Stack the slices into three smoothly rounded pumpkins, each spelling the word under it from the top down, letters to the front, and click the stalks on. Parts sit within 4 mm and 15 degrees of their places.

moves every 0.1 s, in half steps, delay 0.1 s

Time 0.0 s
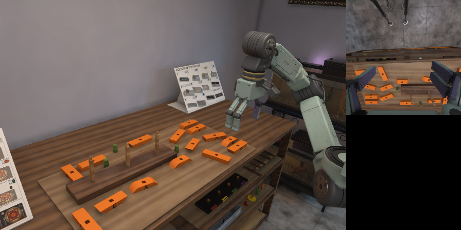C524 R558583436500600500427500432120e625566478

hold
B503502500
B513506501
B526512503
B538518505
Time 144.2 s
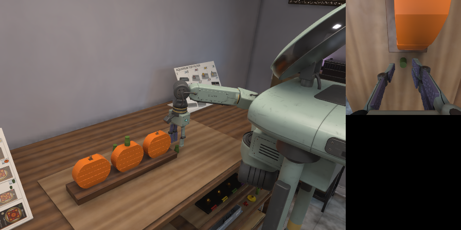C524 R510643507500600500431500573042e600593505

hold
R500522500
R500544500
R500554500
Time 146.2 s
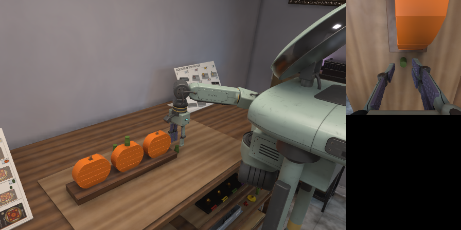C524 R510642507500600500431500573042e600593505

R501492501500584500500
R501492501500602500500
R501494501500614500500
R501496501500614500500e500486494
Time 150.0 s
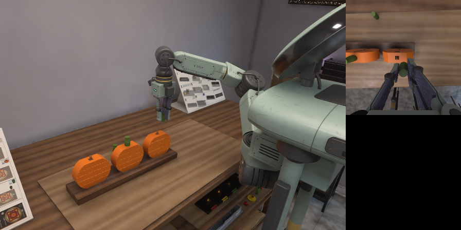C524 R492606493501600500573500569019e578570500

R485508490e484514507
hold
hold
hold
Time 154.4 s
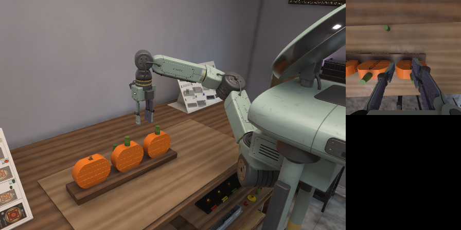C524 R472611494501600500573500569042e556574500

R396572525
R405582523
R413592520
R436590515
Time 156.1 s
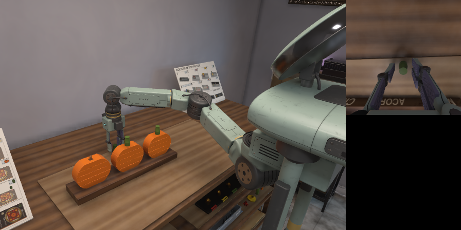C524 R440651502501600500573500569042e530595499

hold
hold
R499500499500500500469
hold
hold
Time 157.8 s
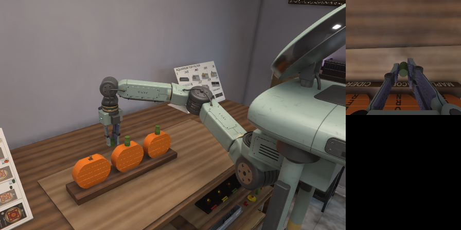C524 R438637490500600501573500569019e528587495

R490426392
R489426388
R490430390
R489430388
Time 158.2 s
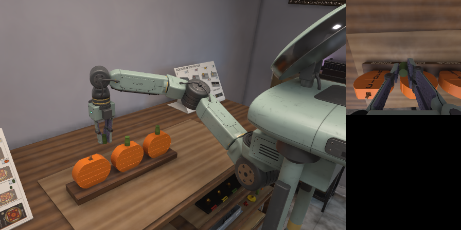C524 R436621468500600501573499569019e522578487

R489434385
R492450397
R493472418
R494490450
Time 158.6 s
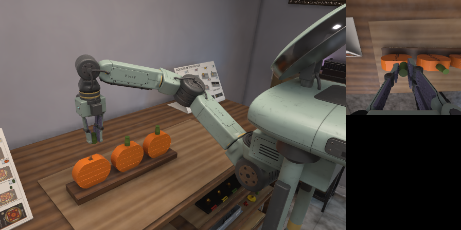C524 R434608445500600501573499569019e515571475

R498498477
hold
hold
hold
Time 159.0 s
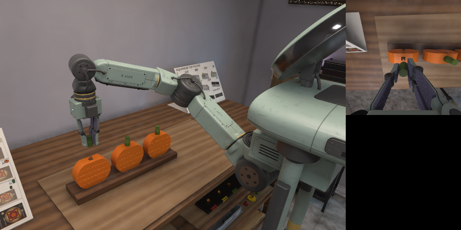C524 R433607438500600500573499569019e513571472

R499526501
R499548501
R499554501
R500540500
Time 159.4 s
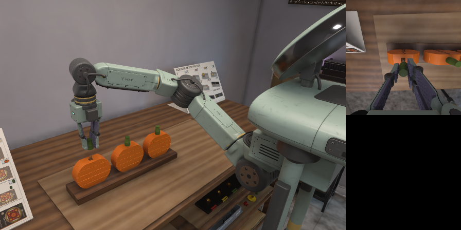C524 R433611438500600500573500569019e513572474

R500530500
R501522501e498516513
R500512500e500512508
hold
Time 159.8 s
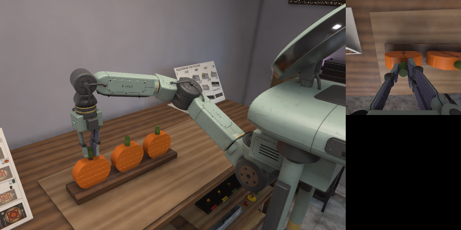C524 R433618438500600500573500569019e513575476

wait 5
R501498501
hold
hold
R500504500
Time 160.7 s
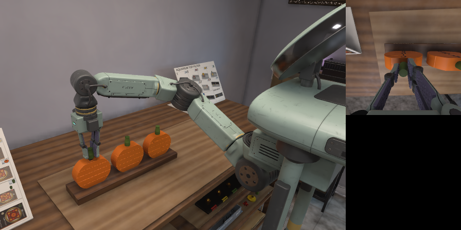C524 R433619438500600500573500569019e513576477

R500510500
R500516500
R501516501
R501516501
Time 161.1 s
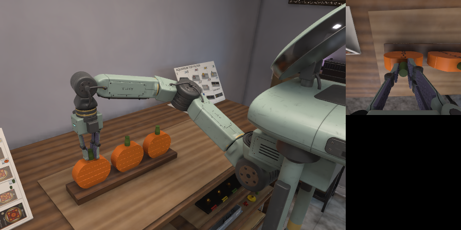C524 R433620438500600500573500569019e513577477

R501520501
hold
hold
hold
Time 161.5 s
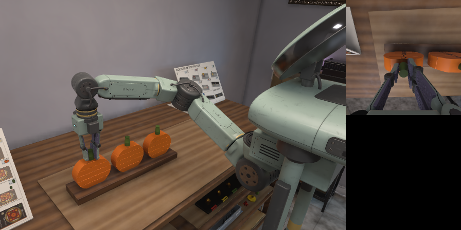C524 R433621438499600500573501569019e513577478

R501506501
R503498500
R503496500
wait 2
R503496500501498499540
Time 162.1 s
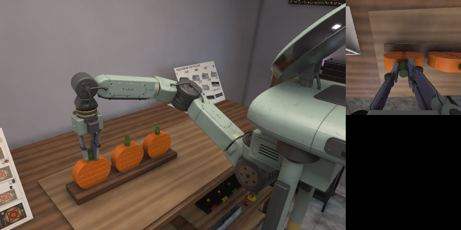C524 R433621438500600500573500569019e513577477

hold
hold
R500498500
hold
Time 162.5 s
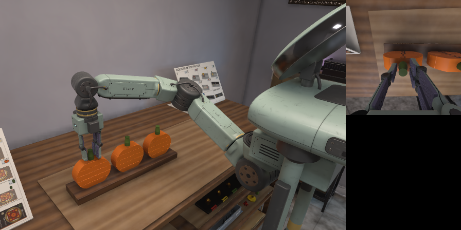C524 R433620438500600500572500569035e513576477

hold
hold
hold
R500488500
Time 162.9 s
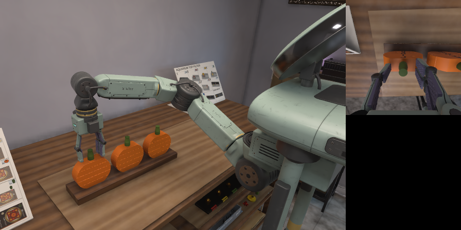C524 R433620438500600500572500569060e513576477

R500464500
R499432499
R499408499
R500402500
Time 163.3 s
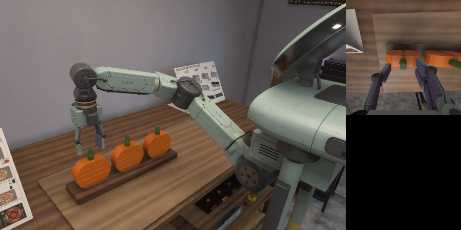C524 R433613438500600500572500569060e513574475

R501414501
R500440500
R499470499
hold
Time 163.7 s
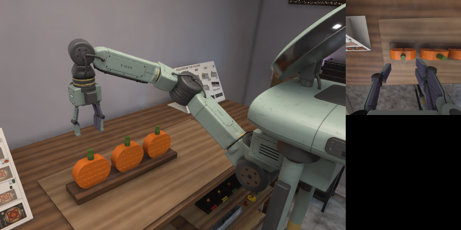C524 R433595438500600500572500569060e512567468

hold
hold
hold
hold
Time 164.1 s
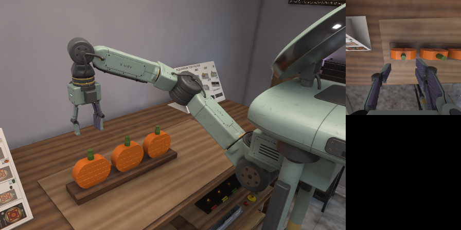C524 R433595438500600500572500569060e512567467

hold
hold
hold
hold
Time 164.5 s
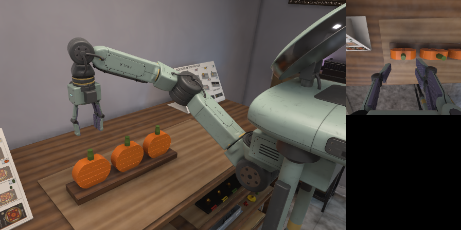C524 R433595438500600500572500569060e512567467

done
